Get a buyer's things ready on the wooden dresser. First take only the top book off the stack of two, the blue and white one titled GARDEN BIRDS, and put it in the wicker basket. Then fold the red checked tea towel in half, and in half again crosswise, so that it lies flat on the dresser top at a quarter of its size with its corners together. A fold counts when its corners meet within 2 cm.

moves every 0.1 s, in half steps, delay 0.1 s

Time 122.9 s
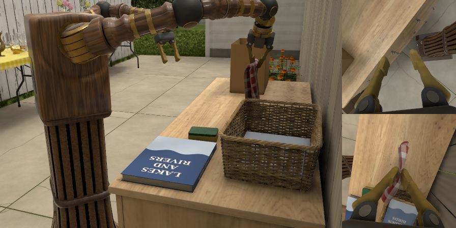C519 R572558556498593536594514470003e502505499 L496566632527587458415500447051e408509683

hold
hold
hold
hold
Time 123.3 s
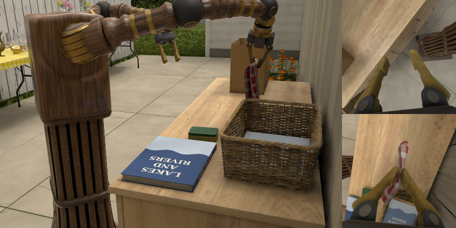C519 R572558556498593536594514470003e502505499 L496566632527587458415500447051e408509683

hold
hold
hold
hold
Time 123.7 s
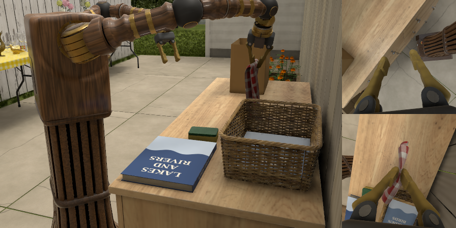C519 R572558556498593536594514470003e502505499 L496566632527587458415500447051e408509683

hold
hold
hold
hold
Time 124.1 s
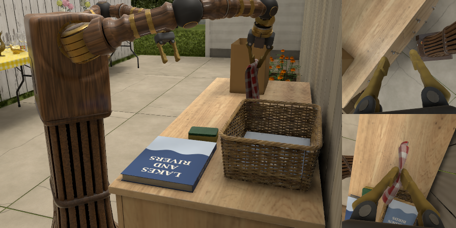C519 R572558556498593536594514470003e502505499 L496566632527587458415500447051e408509683

hold
hold
hold
hold
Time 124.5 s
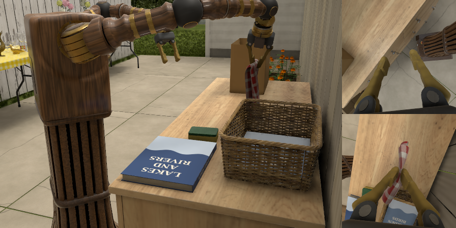C519 R572558556498593536594514470003e502505499 L496566632527587458415500447051e408509683

hold
hold
hold
hold
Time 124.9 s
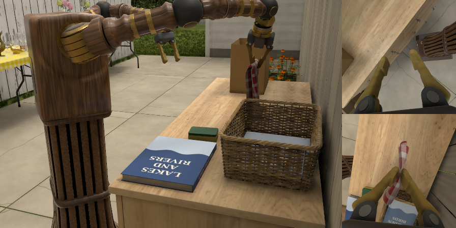C519 R572558556498593536594514470003e502505499 L496566632527587458415500447051e408509683

hold
hold
hold
hold
